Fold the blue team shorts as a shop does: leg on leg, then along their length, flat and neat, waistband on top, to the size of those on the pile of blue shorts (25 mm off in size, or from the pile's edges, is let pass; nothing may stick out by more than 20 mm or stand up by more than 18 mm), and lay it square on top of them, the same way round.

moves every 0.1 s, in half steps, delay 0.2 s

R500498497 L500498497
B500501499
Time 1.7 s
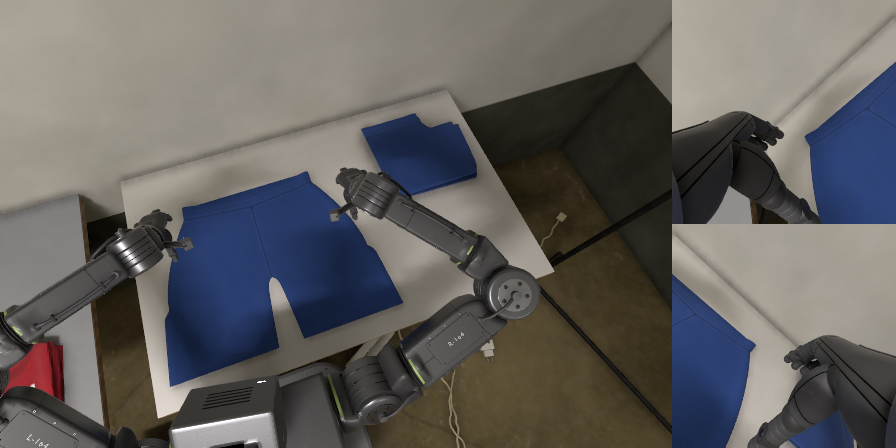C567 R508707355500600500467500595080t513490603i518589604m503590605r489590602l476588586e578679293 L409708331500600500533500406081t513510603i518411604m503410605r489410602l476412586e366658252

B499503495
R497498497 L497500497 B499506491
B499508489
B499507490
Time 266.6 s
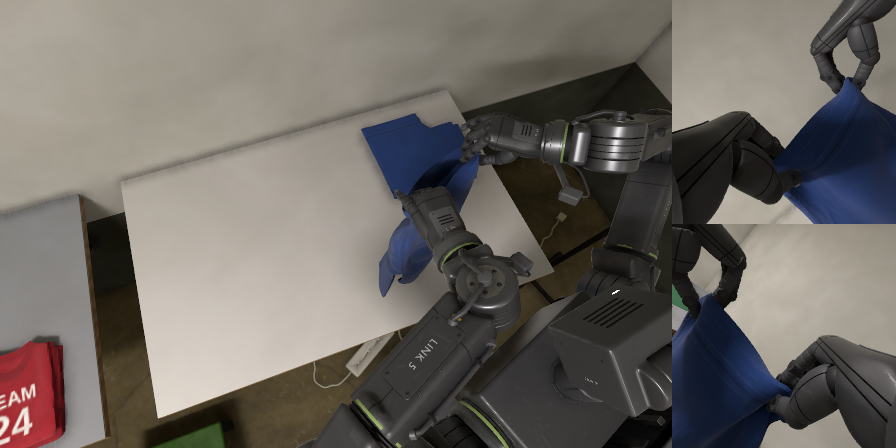C567 R558642341454587519420450533001t513526603i518540605m503539606r489538602l477570592e654652355 L536642317486587547524549416000t514473603i518461604m503462605r490462602l476427593e496628221

B473532431
B473532432
B475529437
B479524447
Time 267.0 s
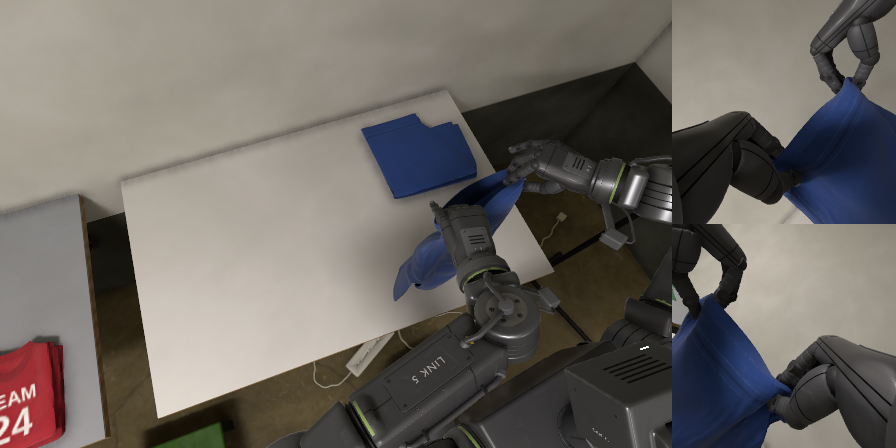C567 R576642327459587529429450550001t513526603i518540605m503539606r489538602l477570592e675652318 L550642309497587550505550413000t514473603i518461604m503462605r490462602l476427593e489629227

B484518460
B490512475
B496506490
B497510499
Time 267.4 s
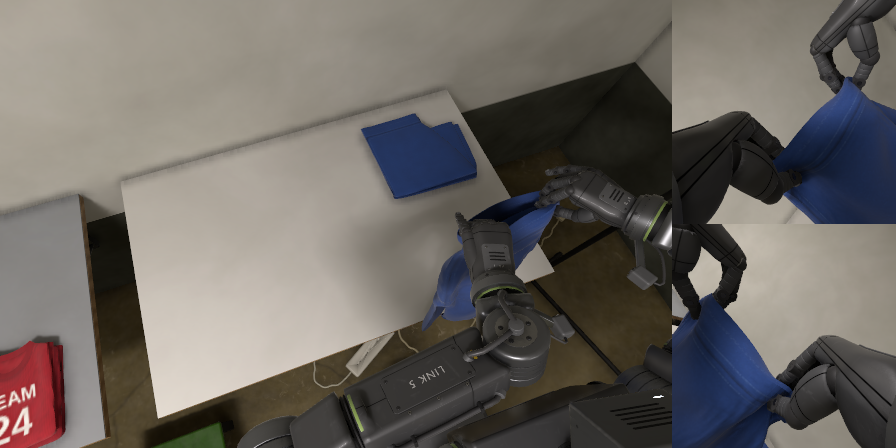C567 R584642318463587534436450559001t512526603i518540605m503539606r489538602l477570592e681652297 L556642304503587550494550413000t514473603i518461604m503462605r490462602l476427593e485629230

B493522501
B488537501
B484548501
B483553501
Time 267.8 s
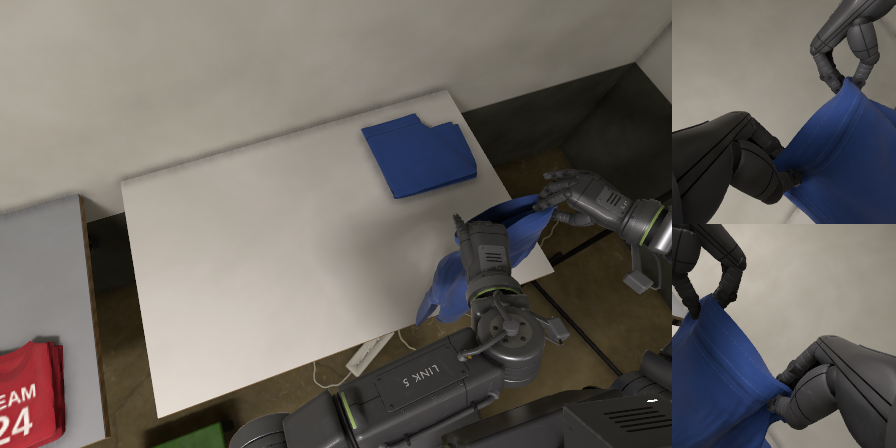C567 R581643317463587533437450559001t512526603i518540605m503539606r489538602l477570592e678652294 L553643303503587549493549413000t514473603i518461604m503462605r490462602l476427593e481629228

B483550500
B486542500
B490530500
B495515500
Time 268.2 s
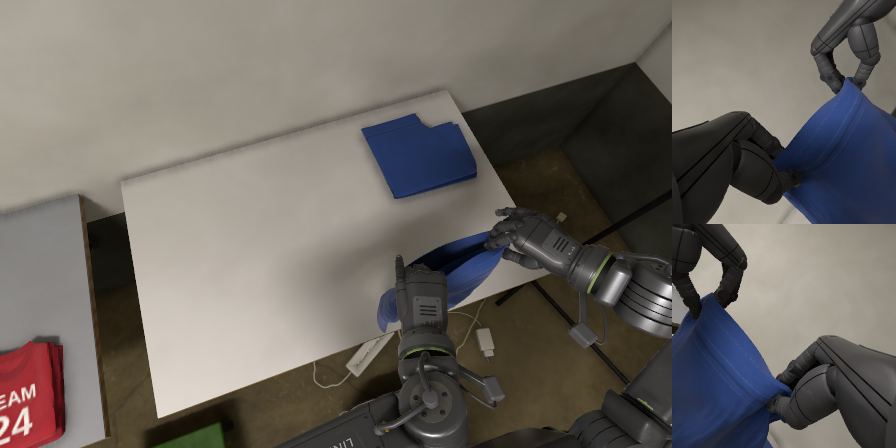C567 R558642300464587534436450558001t512526603i518540605m503539606r489538602l477570592e659652281 L530642286504587550494550414000t514473603i518461604m503462605r490462602l476427593e463629214

B495508502
L508498500 B489514507
B480527512
B473537516
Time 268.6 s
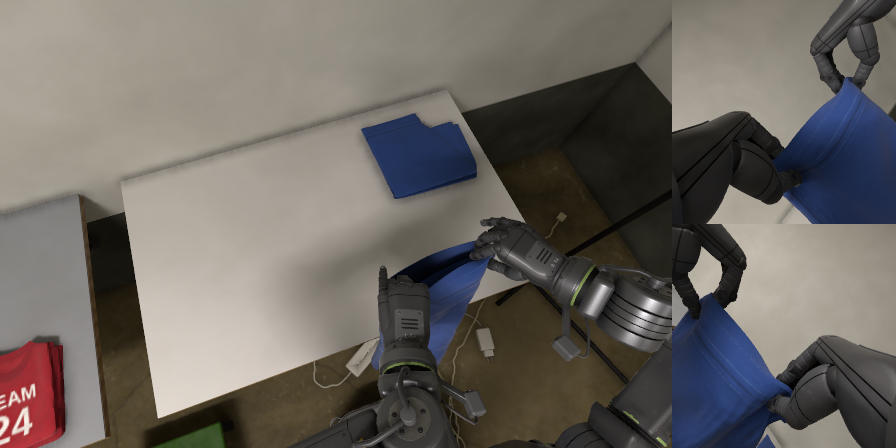C567 R554642298463587533436450559001t512526603i518540605m503539606r489538602l477570592e652653276 L526642283503587549494549413000t514473603i518461604m503462605r490462602l476427593e456628209

B470540517
B473537516
B480528512
R518504516499500501500 B490514506
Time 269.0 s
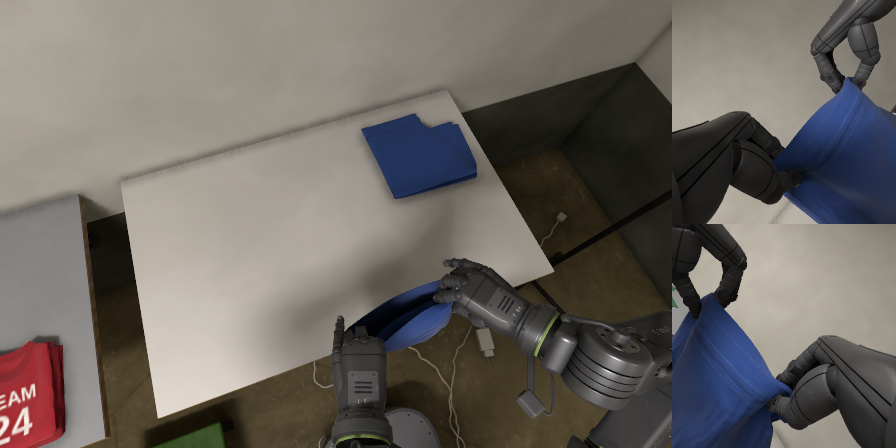C567 R536641279462587532433450555001t513526603i518540605m503539606r489538602l477570592e637652266 L508642263501587550499550413000t514473603i518461604m503462605r490462602l476427593e444629189

hold
hold
hold
hold
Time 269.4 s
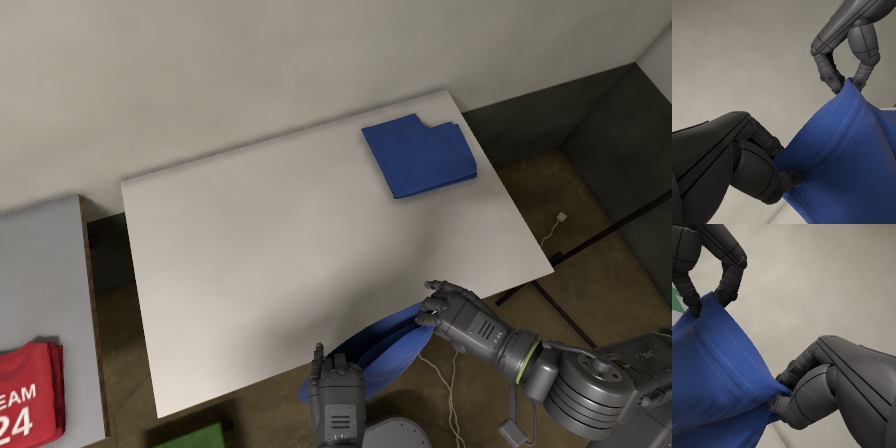C567 R532642275461587531432450554001t513526603i518540605m503539606r489538602l477570592e630653259 L505642259500587550500550413000t514473603i518461604m503462605r490462602l476427593e439628180

hold
hold
hold
hold
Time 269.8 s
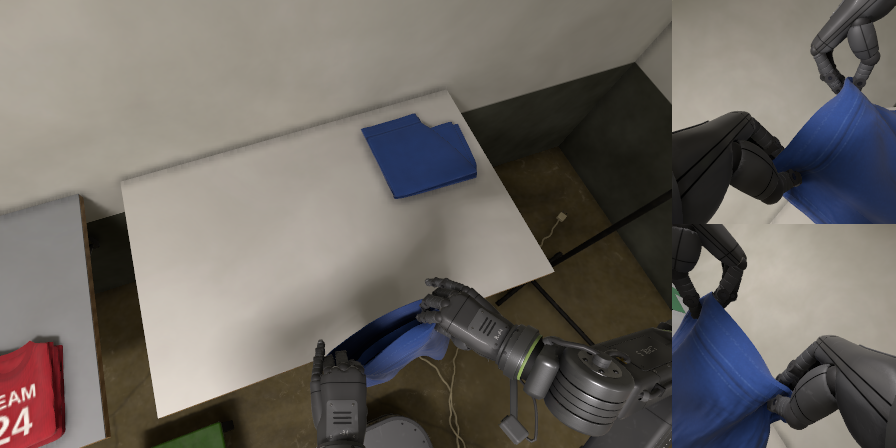C567 R532642275461587531432450554001t513526603i518540605m503539606r489538602l477570592e630652260 L504642258500587550500550413000t514473603i518461604m503462605r490462602l476427593e439629180

hold
hold
hold
hold
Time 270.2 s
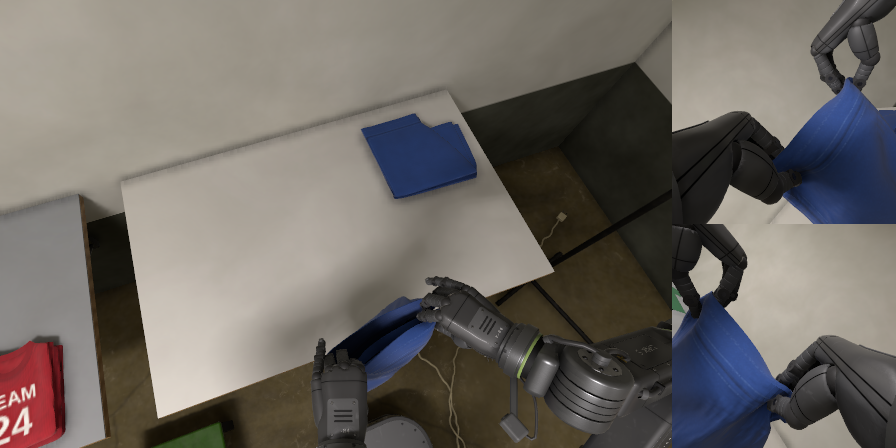C567 R532642275461587531432450554001t513526603i518540605m503539606r489538602l477570592e630652260 L505642259500587550500550413000t514473603i518461604m503462605r490462602l476427593e439629180

hold
hold
hold
hold
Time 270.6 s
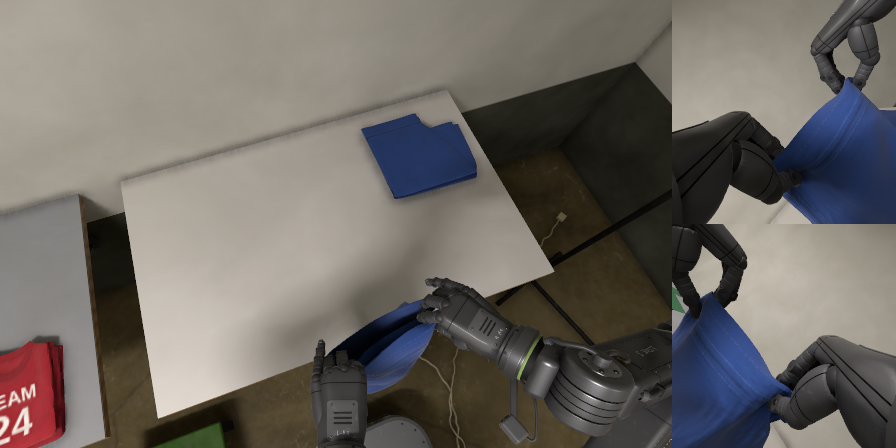C567 R532642275461587531432450554001t513526603i518540605m503539606r489538602l477570592e630652260 L505642259500587550500550413000t514473603i518461604m503462605r490462602l476427593e439629180

hold
hold
hold
hold
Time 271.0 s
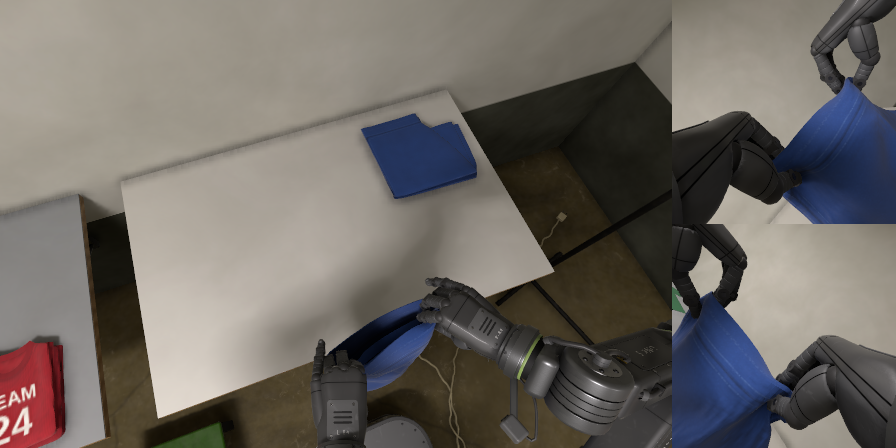C567 R532642275461587531432450554001t513526603i518540605m503539606r489538602l477570592e630652260 L505642259500587550500550413000t514473603i518461604m503462605r490462602l476427593e439629180

hold
hold
hold
hold
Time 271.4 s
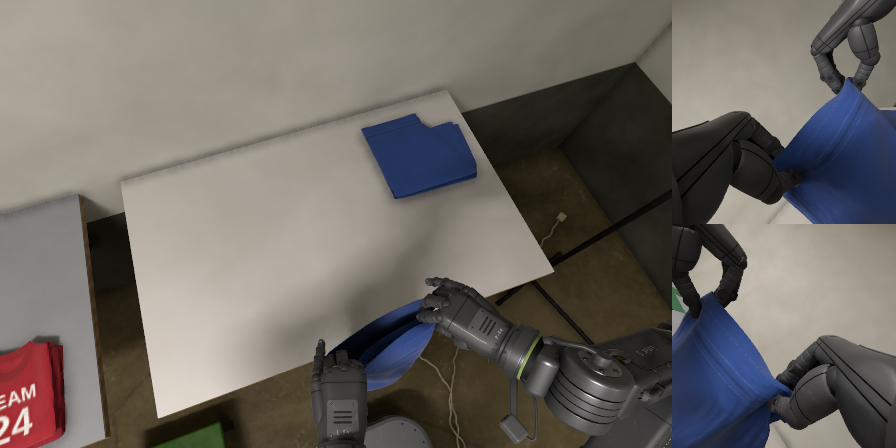C567 R532642275461587531432450554001t513526603i518540605m503539606r489538602l477570592e630652260 L505642259500587550500550413000t514473603i518461604m503462605r490462602l476427593e439629180

hold
hold
hold
hold
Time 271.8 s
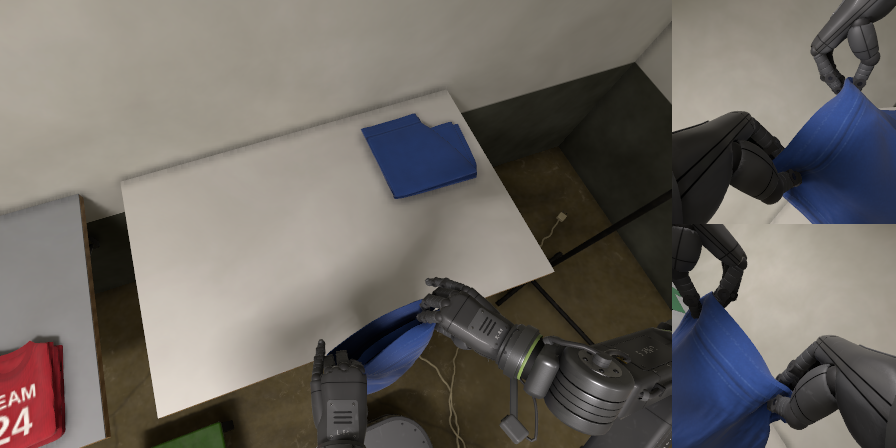C567 R532642275461587531432450554001t513526603i518540605m503539606r489538602l477570592e630652260 L505642259500587550500550413000t514473603i518461604m503462605r490462602l476427593e439629180

hold
hold
hold
hold
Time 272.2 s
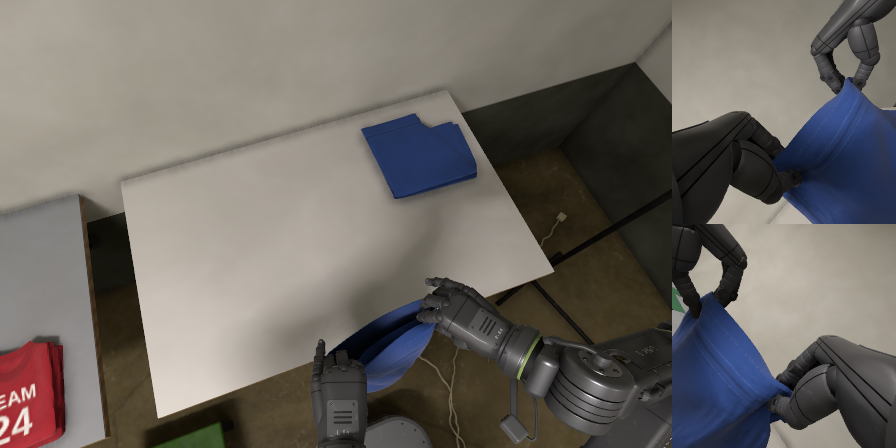C567 R532642275461587531432450554001t513526603i518540605m503539606r489538602l477570592e630652260 L505642259500587550500550413000t514473603i518461604m503462605r490462602l476427593e439629180

hold
hold
hold
hold
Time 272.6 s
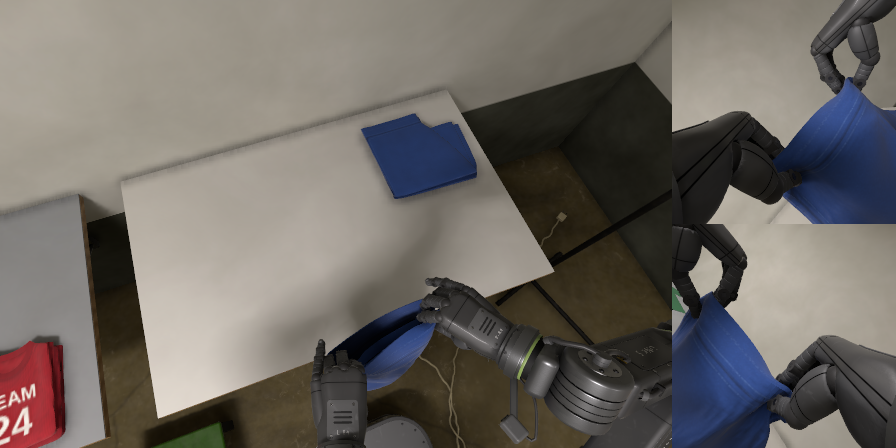C567 R532642275461587531432450554001t513526603i518540605m503539606r489538602l477570592e630652260 L505642259500587550500550413000t514473603i518461604m503462605r490462602l476427593e439629180

hold
hold
hold
hold
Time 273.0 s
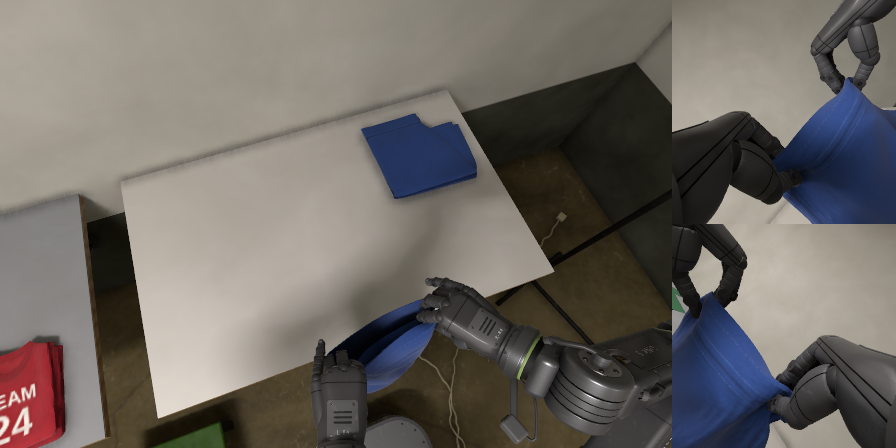C567 R532642275461587531432450554001t513526603i518540605m503539606r489538602l477570592e630652260 L505642259500587550500550413000t514473603i518461604m503462605r490462602l476427593e439629180

hold
hold
hold
hold
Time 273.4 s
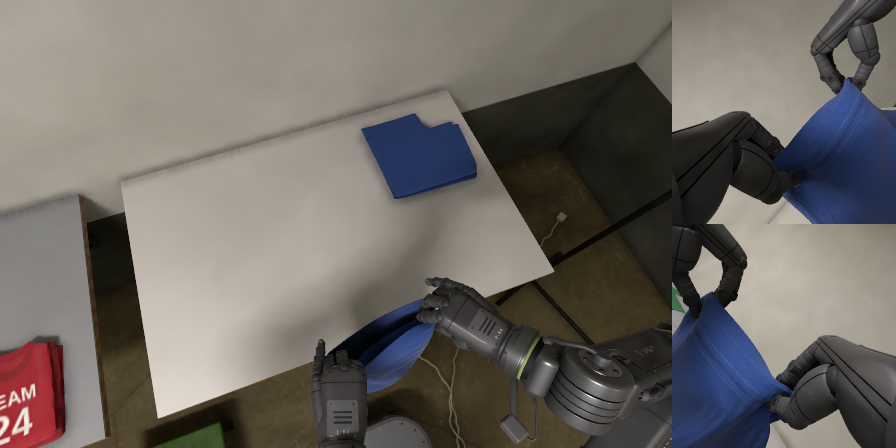C567 R532642275461587531432450554001t513526603i518540605m503539606r489538602l477570592e630652260 L505642259500587550500550413000t514473603i518461604m503462605r490462602l476427593e439629180

hold
hold
hold
hold
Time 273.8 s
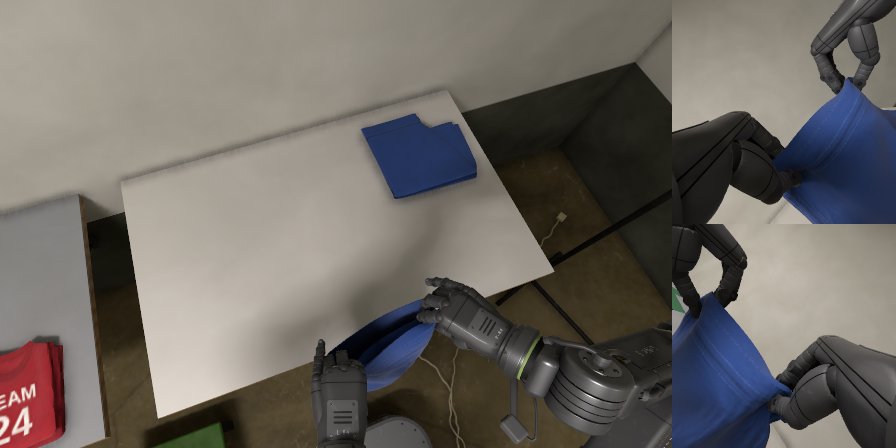C567 R532642275461587531432450554001t513526603i518540605m503539606r489538602l477570592e630652260 L505642259500587550500550413000t514473603i518461604m503462605r490462602l476427593e439629180

hold
hold
hold
hold
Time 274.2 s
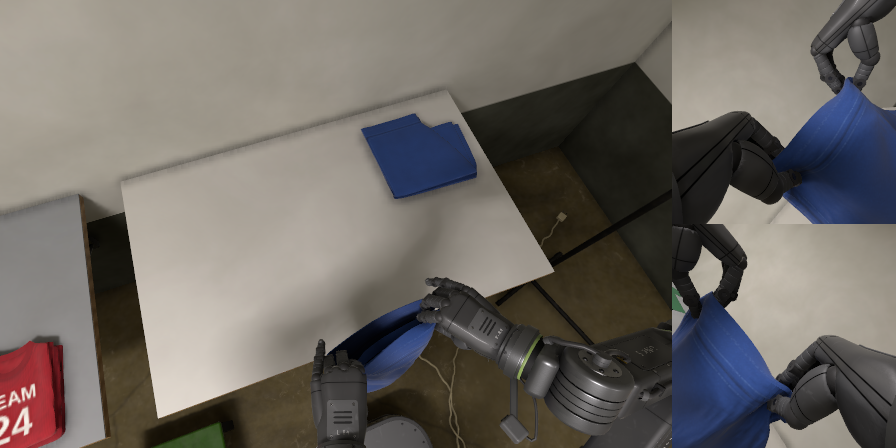C567 R532642275461587531432450554001t513526603i518540605m503539606r489538602l477570592e630652260 L505642259500587550500550413000t514473603i518461604m503462605r490462602l476427593e439629180

hold
hold
hold
hold
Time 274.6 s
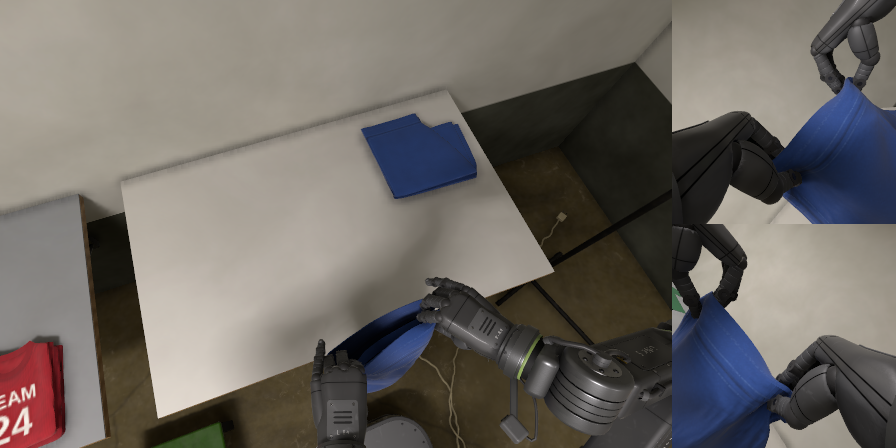C567 R532642275461587531432450554001t513526603i518540605m503539606r489538602l477570592e630652260 L505642259500587550500550413000t514473603i518461604m503462605r490462602l476427593e439629180

hold
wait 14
R500498494 L500498494
R502500493499500499500 L502500493
R503502489 L503502489497502500500
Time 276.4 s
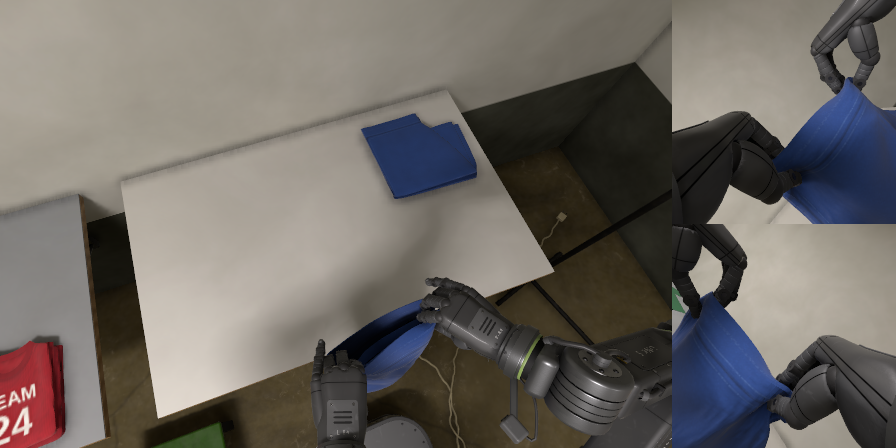C567 R532642275461587531432450554001t513526603i518540605m503539606r489538602l477570592e630652260 L505642259500587550500550413000t514473603i518461604m503462605r490462602l476427593e439629180

R504504486497498497500 L504504486496502501500
R505504482496498496500 L505506482494502500500
R507508478495496494500e505492490 L507508478492502500500
R507510475495496491500e509488486 L508512476490504501500
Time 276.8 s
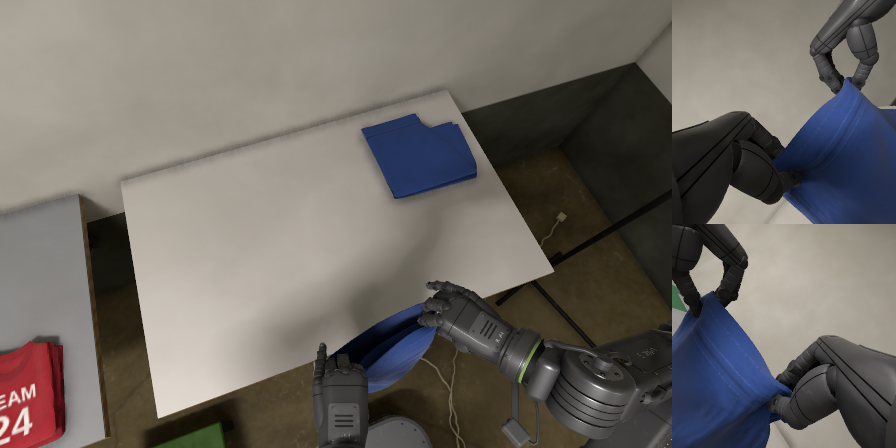C567 R533643274462587530431452554001t513526603i518540605m503539606r489538602l477570592e630652260 L505643257500588548499548412000t514473603i518461604m503462605r490462602l476427593e439629179

R508514474493496490500e509490486 L508516474489504499500
R508518474492496491500e506496492 L508520474487506501500
R507522478491496490500e503500497 L507522478486506499500
R505528485489494488500e503498497 L505528485484506501500
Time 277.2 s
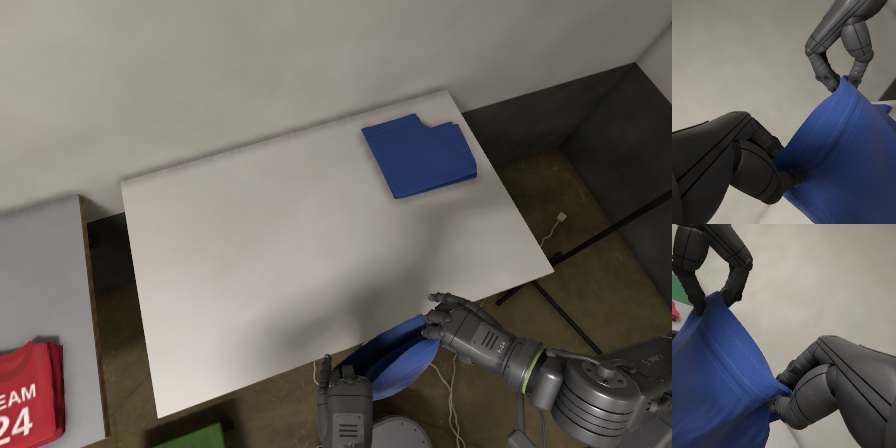C567 R534645270466590526428457554001t513526603i518540605m503539606r489538602l477570592e632651258 L507645253501590543497543410000t514473603i518461604m503462605r490462602l476427593e439629179

R502534490489494485500e503494494 L503534492483504502500
R500540494489494485500e502496496 L500542494483504502500
R500544494491496487500 L500546494483504502500
R500546494491496487500 L502548496484504501500
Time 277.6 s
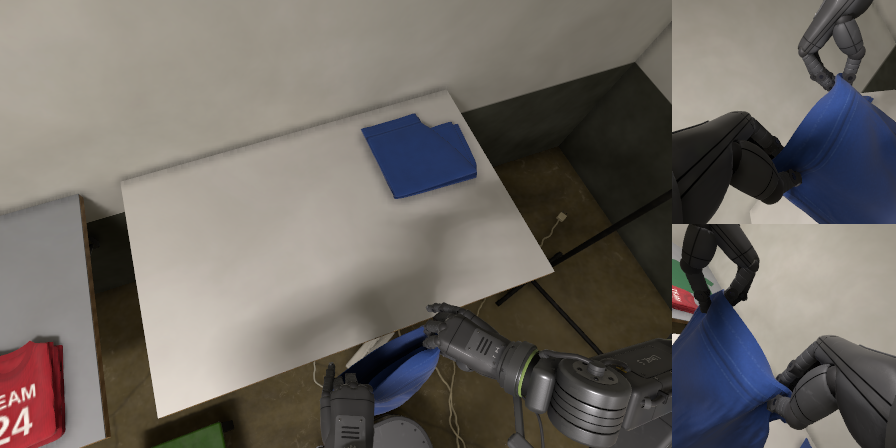C567 R535651267472594519423466554001t513526603i518540605m503539606r489538602l477570592e633650257 L508651251502594534494534406000t514473603i518461604m503462605r490462602l476427593e438629180

R499550496491498487500 L502550496484502501500
R499550496492498488500 L500550497484502501500
R499552499492500488500 L500552497486502502500
R499550499492500488500 L500550497487502501500e499506514
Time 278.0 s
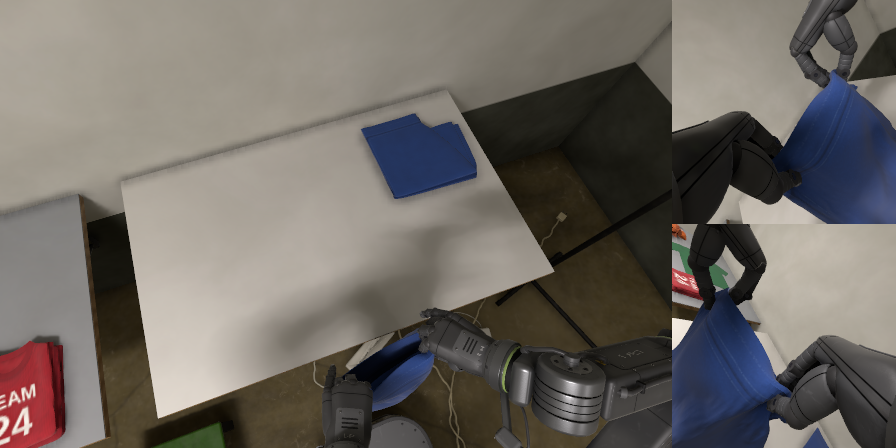C567 R535660267479597513420476554001t513526603i518539605m503539606r489538602l477570592e632651257 L508660250502597524492524403000t514473603i518461604m503462605r490462602l476427593e437631183

R499550499492500488500 L500550500487500501500
R499548501493502490500 L499550501487500501500
R495550507495502491500 L497550506490500501500
R494550511495504491500 L494552511490500501500
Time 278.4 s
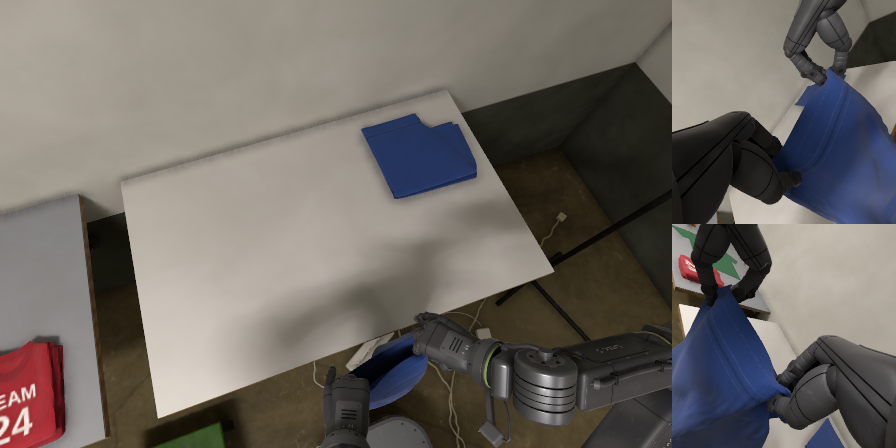C567 R535670267486599509418484555001t513526603i518539605m503539606r489538602l477570592e632653259 L508670250501599516492516402000t514473603i518461604m503462605r490462602l476427593e437632185

R492550515496504493500e491508511 L492552515492498500500
R491548517495504494500e491506511 L491548519493498501500
R489546518496504496500 L492546521493498501500
R489542521496504496500 L492542521
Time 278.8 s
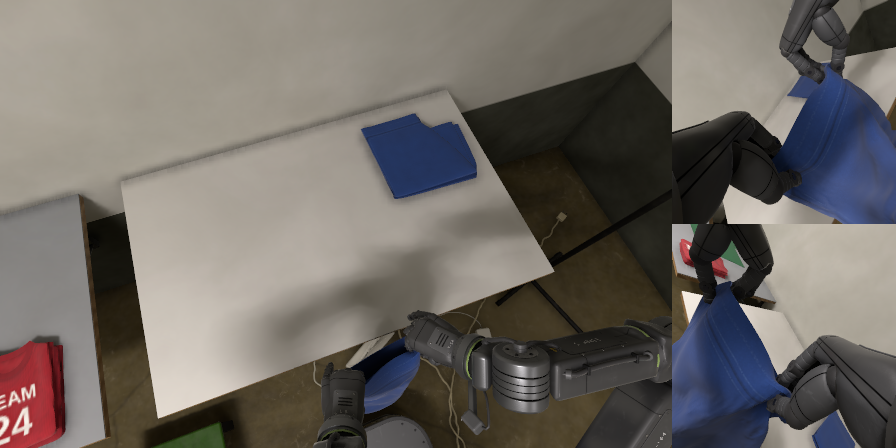C567 R534679269491599506419490557001t513526603i518539605m503539606r489538602l477570592e630655262 L507679253501600510492510401000t514473603i518461604m503462605r490462602l476427593e436635190

R489538524499506496500 L490540522496498501500
R487534525500506497500 L487534525499496501500
R489532526499506499500 L486532526
R487530531500506500500 L486530529500496500500e502512517
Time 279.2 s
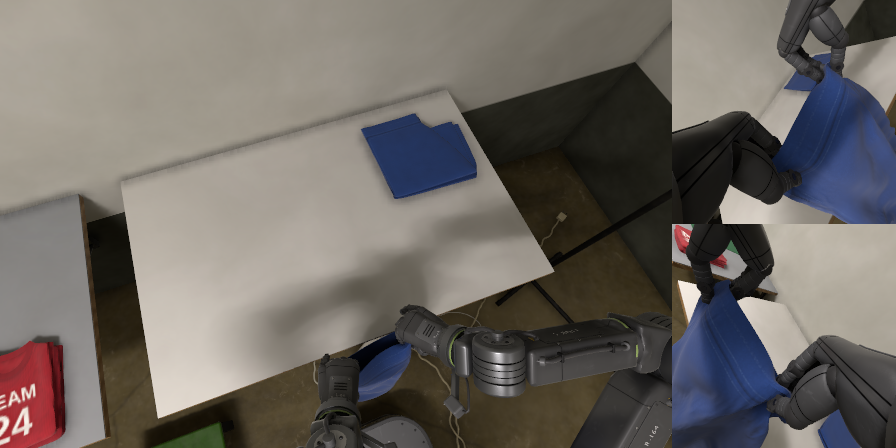C567 R532688274494600504421493560001t513526603i518539604m503539606r489538602l477570592e627657265 L505688258500600506494506400000t514473603i518461604m503462605r490462602l476427593e436638196

R487528533500506500500 L486528532500496500500
R484526536501506501500 L484526536501494499500
R482524540501506501500 L482524540503494500500
R482522540501506501500 L482522540503494500500
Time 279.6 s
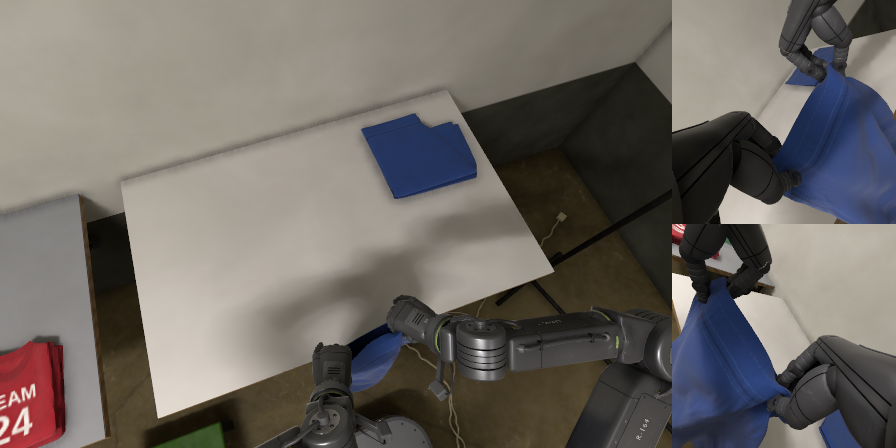C567 R529693280495600504422494563001t513526603i518539604m503539606r489538602l477570592e626659266 L502693263500600506496506400000t514473603i518461604m503462605r490462602l476427593e436639198

R482518540503506500500 L481520539503496500500
R484514536501506501500 L484516536503496500500
R486510532 L486512532503496500500
R487508528501504501500 L487508528e505506514
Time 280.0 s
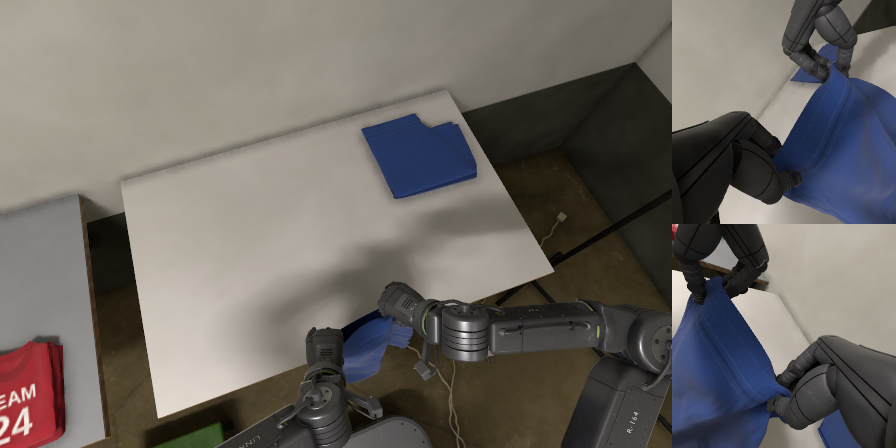C567 R526697287494600505425493565001t512526603i518539604m503539606r489538602l477570592e622662269 L499697271500600507499507400000t514473603i518461604m503462605r490462602l476427593e436642202

R489506524 L489506524e504504510
R491502519 L491504519500498500500
R492500515501502501500i496476485 L492502515
R495500510 L495500510
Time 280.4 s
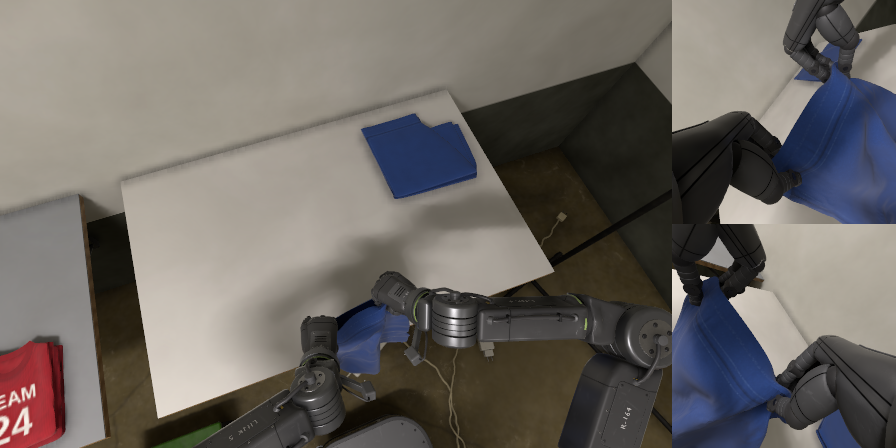C567 R524699293494600505426492567001t512526603i518539604m503539606r489538602l477570592e619663271 L496699277500600508501508400000t514473603i518461604m503462605r490462602l476427593e437644204

R497500506 L497500506503498500500
hold
hold
L500498497500500500500
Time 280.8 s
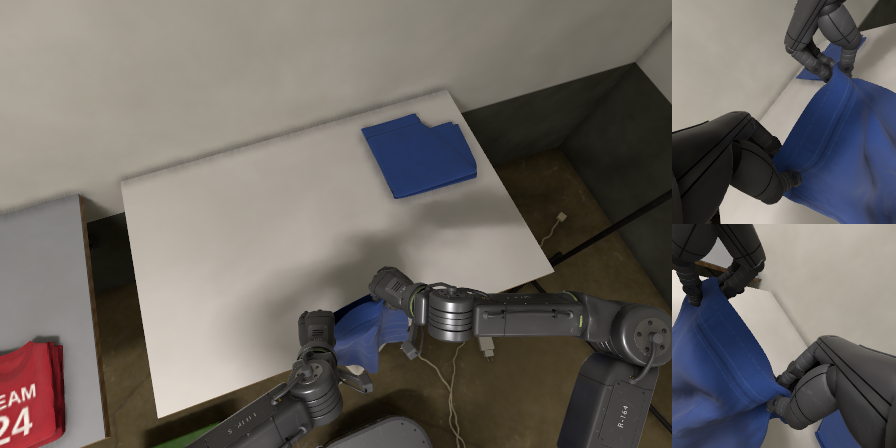C567 R523700295493600506427491568001t512526603i518539604m503539606r489538602l477570592e619663271 L496700279500600509502509400000t514473603i518461604m503462605r490462602l476427593e437645205

hold
hold
hold
hold
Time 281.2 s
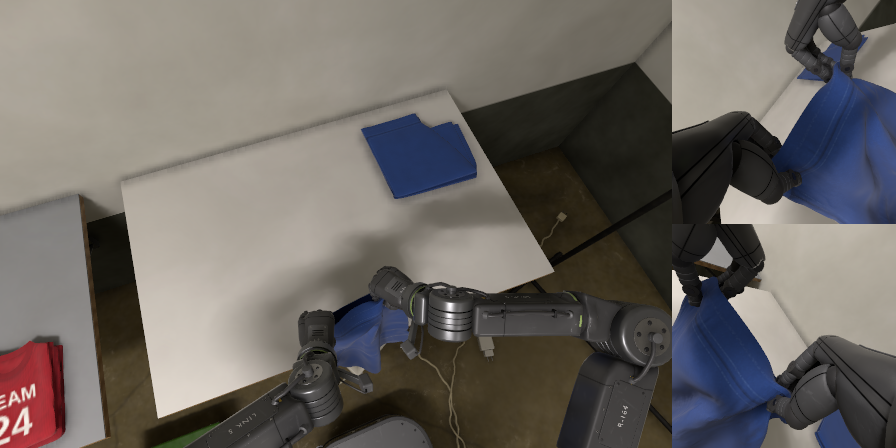C567 R523700295493600506427491568001t512526603i518539604m503539606r489538602l477570592e618663271 L496700279500600509502509400000t514473603i518461604m503462605r490462602l476427593e437645205

hold
hold
hold
hold
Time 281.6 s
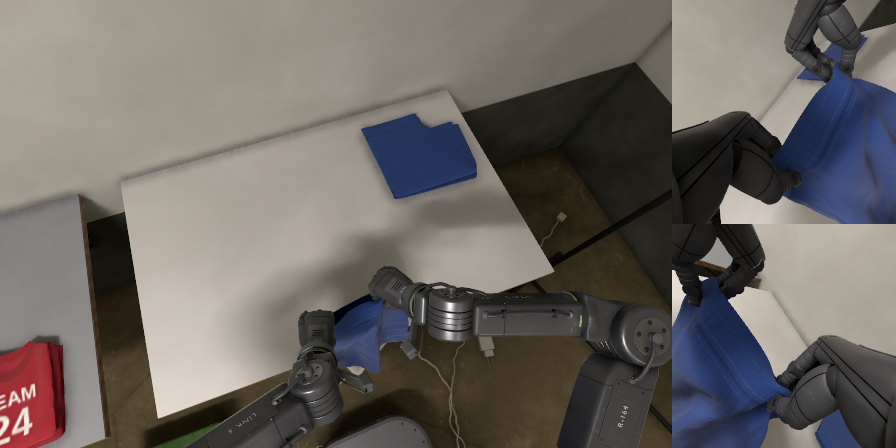C567 R523700295493600506427491568001t512526603i518539604m503539606r489538602l477570592e618663271 L496700279500600509502509400000t514473603i518461604m503462605r490462602l476427593e437645205

hold
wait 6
R500498500 L500500500
R499500501 L499502501
R497502506 L495504507
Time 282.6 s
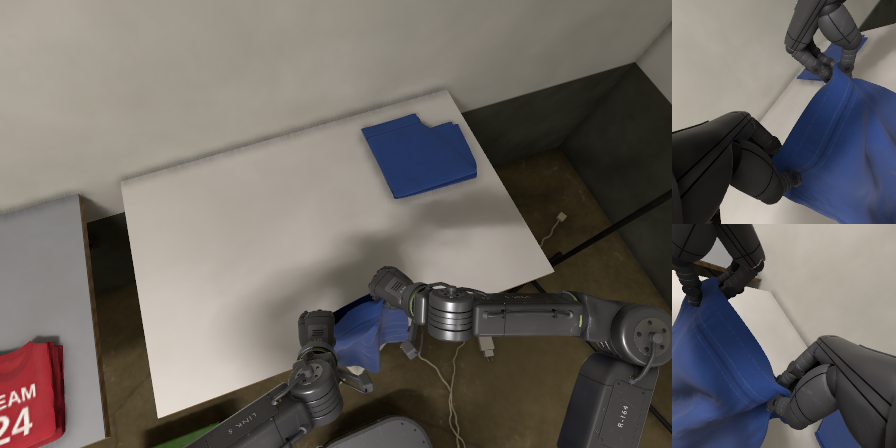C567 R523700295493600506427491568001t512526603i518539604m503539606r489538602l477570592e618663271 L496700279500600509502509400000t514473603i518461604m503462605r490462602l476427593e437645205

R494504511500502500500 L494504511
R493506517 L491506517500498500500
R490508522503502500500 L490510522
R489510526503502500500 L487512528503498500500
